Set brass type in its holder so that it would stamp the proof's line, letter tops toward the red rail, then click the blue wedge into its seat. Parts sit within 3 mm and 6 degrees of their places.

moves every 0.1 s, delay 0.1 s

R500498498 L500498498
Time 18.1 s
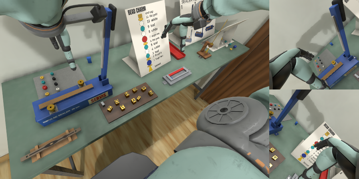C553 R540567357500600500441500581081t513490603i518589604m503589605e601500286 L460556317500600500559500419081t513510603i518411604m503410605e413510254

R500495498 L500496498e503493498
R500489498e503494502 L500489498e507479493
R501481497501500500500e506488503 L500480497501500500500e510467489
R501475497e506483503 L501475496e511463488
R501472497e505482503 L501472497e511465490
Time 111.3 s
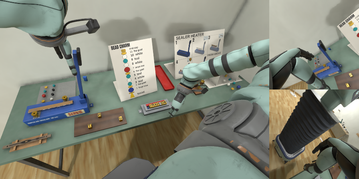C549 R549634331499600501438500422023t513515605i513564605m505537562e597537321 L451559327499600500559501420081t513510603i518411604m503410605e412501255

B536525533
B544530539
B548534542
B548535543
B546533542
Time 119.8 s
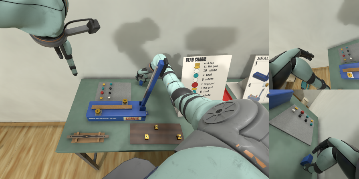C549 R514655404500600500407500536023t513515605i513564605m505537562e550601327 L453559327500600500559500420081t513510603i518411604m503410605e416500253

hold
hold
hold
R500498498t500506500i500495500
R500499498
Rt500506500i500495500
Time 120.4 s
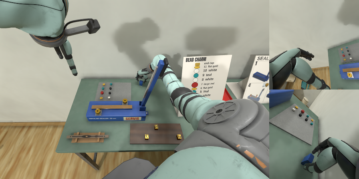C549 R515655404500600500407500536018t513518605i513561605m505537562e550601328 L453559327500600500559500420081t513510603i518411604m503410605e416500253

Rt500505500i500495500
Rt500505500i500495500
Rt500505500i500495500
Rt500501500i500499500
Rt500505498i501494498
Rt500511497i501489497m500500497
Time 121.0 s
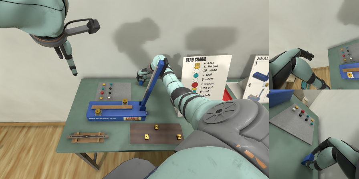C549 R515655404500600500407500536012t513523605i513557606m505537562e550601328 L453559327500600500559500420081t513510603i518411604m503410605e416500253

Rt501514495i502486496
R499495498t501514496
R499491498t501514496m500500497
R500486498
R501483498m500500497
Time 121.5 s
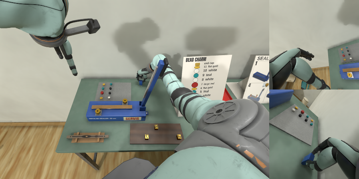C549 R514653404500600500407500536010t513524604i514555605m505537558e551602327 L453559327500600500559500420081t513510603i518411604m503410605e416500253

R500482498
R500483499m500500498
R500489499
Rt502514496m500500498
hold
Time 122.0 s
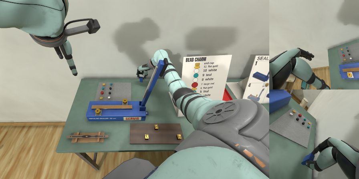C549 R515647404500600500407500536010t513524604i514555605m505537555e552601327 L453559327500600500559500420081t513510603i518411604m503410605e416500253

hold
R500492490501500498500m500501498
R501486480503499496500
R507487468504498496500
R513490459504498496500
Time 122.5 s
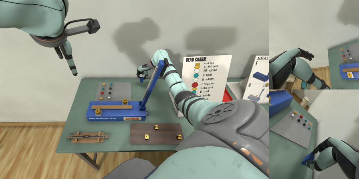C549 R515643398504600503406502535010t513524604i514555605m505538552e559607320 L453559327500600500559500420081t513510603i518411604m503410605e416500253

R518492456503497495500e527519467
R522493455502497496500
R525494456501496497500
R526494457501496497500
R527494458501496497500e529502467
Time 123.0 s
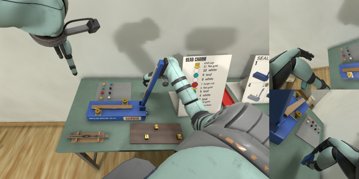C549 R527640376511599510405507530010t513524604i514555605m505538552e576614301 L452559327500600500559500420081t513510603i518411604m503410605e416500253

R529494458500496497500e528500466
R530494459499495498500e529497466
R531495459499495499500e528494465
R532496461499495499500e527492463
R533496461499495499500e524489463
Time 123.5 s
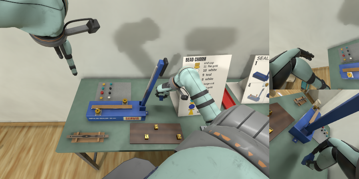C549 R543637354513598513403510523010t513524604i514555605m505538552e591612281 L452559327500600500559500420081t513510603i518411604m503410605e416500254

R534497462498494499500e522488462
R534497462498494499500e520486462
R535498463498493500500e518484463
R536499464497492500500e516482465
R538500466496490500500e514480469
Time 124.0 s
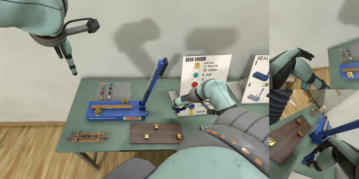C549 R562636333513598512401511511010t513524604i514555605m505538552e601605259 L452559327500600500559500420081t513510603i518411604m503410605e416500254

R539501467496487501500e514479473
R540503470495483502500e515477482
R540504475494479502500e517476494
R536505482493475501500e519477509
R529506490492472501500e519479521
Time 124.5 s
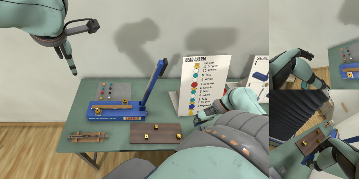C549 R583638318507600506403508478010t513524604i514555605m505538552e609593253 L452559327500600500559500420081t513510603i518411604m503410605e416501254

R522505497492471502500
R518503501493471502500
R514503503493471502500
R512502503494471502500
R511500503495471502500
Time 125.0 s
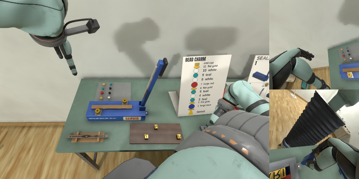C549 R594642317502600495429497429010t513524604i514555605m505538552e616583270 L452559327500600500559500420081t513510603i518411604m503410605e415501254

R510500504495471503500e505480533
R510500503496471503500e504478531
R510499503497471503500e502479527
R510499502498474503500e500484522
R509501500498477503500e499491514
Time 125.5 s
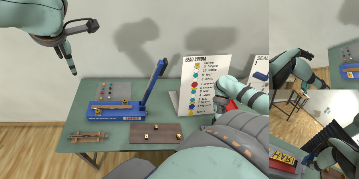C549 R600643319501599487479487403010t513524604i514555605m505538552e618573285 L452559327500600500559500420081t513510603i518411604m503410605e415500253

R507502498499483503500e499496508
R504503498500489502500e500496504
R502502498501494500500e500498502
hold
hold
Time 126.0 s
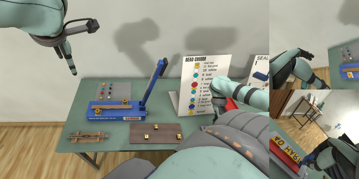C549 R603645319501599486503486401010t513524604i514555605m505538552e618571288 L452559327500600500559500420081t513510603i518411604m503410605e415500253

R499498499
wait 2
R500503499500500501500t503513496
R499507500499499501500
R499507500
R500506500
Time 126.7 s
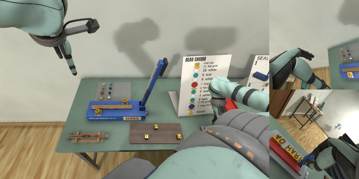C549 R602647319500599485503485401010t515524604i514555605m505538552e617573289 L452559327500600500559500420081t513510603i518411604m503410605e415500254

R500504499
R500501500
R500500500501500500500t500513497
R500500500502500500500
R499501498504500500500
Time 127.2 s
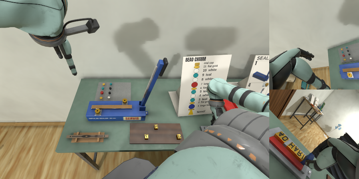C549 R603649320500599486504486401010t515524605i514555605m505538552e616575288 L452559327500600500559500420081t513510603i518411604m503410605e415500254

R499501496507500500500
R500502494509500500500
R501502494509500500500
R500501496
R500500498
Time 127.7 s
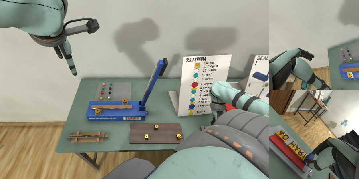C549 R603651319500600499504499400010t515524605i514555605m505538552e617579280 L452559327500600500559500420081t513510603i518411604m503410605e415501254

hold
hold
R500501498
R500502498
R500503498t499513496i501486496
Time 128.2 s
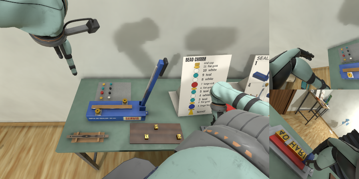C549 R603651319500600499504499400010t515524605i513555605m505538552e617579279 L452559327500600500559500420081t513510603i518411604m503410605e416501254

R500503499
R500503499
hold
hold
R499500499
R499497499
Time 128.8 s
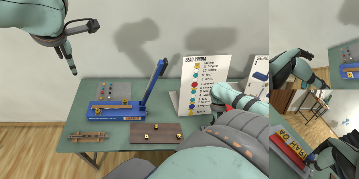C549 R603652319500600499504499400010t514524605i512555605m505538552e617579280 L452559327500600500559500420081t513510603i518411604m503410605e416501254

R500496499
R499495499
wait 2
R499497499t500510497i502489497
R499498499t500503499i501496499
Rt500499500i500501500
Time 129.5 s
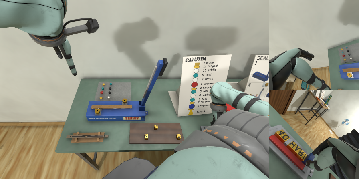C549 R602651319500600499504499400011t514523605i513556605m505538552e617579280 L452559327500600500559500420081t513510603i518411604m503410605e415500254

Rt500499500i500501500
R500498499t500498500i500502500
R500498499t500498500i500502500
R500493498t500494500i500505500m500500502
R500486498t499489500i500510500m500499505
R500478499t499485500i500514500
R499472498t499485500i500514500m500500505e506481499
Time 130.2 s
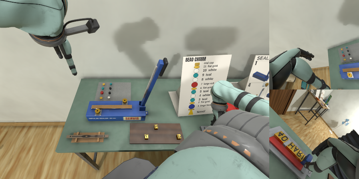C549 R603647318500600499504499400024t513515605i513565606m505537555e619573280 L452559327500600500559500420081t513510603i518411604m503410605e415500254

R496469495m500500505e507476497
R492468491m500500505e507472497
R489472489e505478496
R488480488e503484497
R492488491e502491497
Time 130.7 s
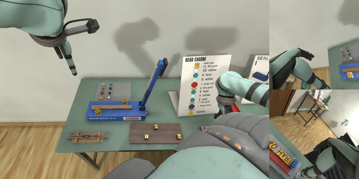C549 R599632315500600499504499400042t513502605i513577606m505537562e622561278 L452560327500600500559500420081t513510603i518411604m503410605e415501254

R496492495e501496498
Re500498501
hold
hold
hold
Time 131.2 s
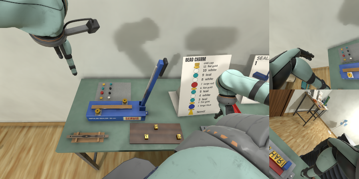C549 R597630313500600499504499400042t513502605i513577606m505537562e622560277 L452559327500600500559500420081t513510603i518411604m503410605e415501254

hold
hold
hold
hold
hold
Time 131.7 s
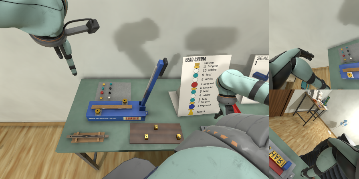C549 R597630313500600499504499400042t513502605i513577606m505537562e622560277 L452559327500600500559500420081t513510603i518411604m503410605e415501254

hold
hold
hold
hold
hold
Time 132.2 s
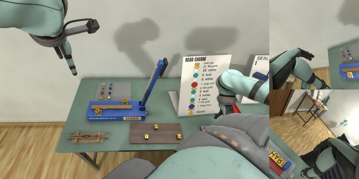C549 R597630313500600499504499400042t513502605i513577606m505537562e622560277 L452559327500600500559500420081t513510603i518411604m503410605e415501254

done
